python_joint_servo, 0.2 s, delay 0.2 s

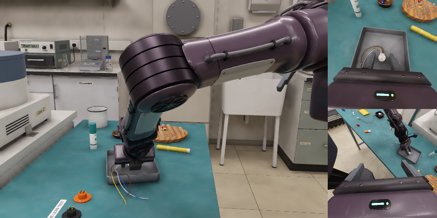R joints 71 48 -51 142 -66 8 -96, 303 34 1141, 1 75 -67, 98 13 16, 110. L joints 64 73 -100 101 -7 -6 -103, 565 287 871, 67 -35 -65, -47 -89 0, 40. Torso joints 763. Camera -157 774 1272, 73 -63 -25, -65 -76 1
right.servo_j([1.237, 0.832, -0.895, 2.474, -1.160, 0.141, -1.679])
right.gripper.move(0.110)
left.servo_j([1.117, 1.274, -1.746, 1.757, -0.118, -0.111, -1.792])
left.gripper.move(0.040)
torso.move(0.763)

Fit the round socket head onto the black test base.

left.gripper.move(0.000)
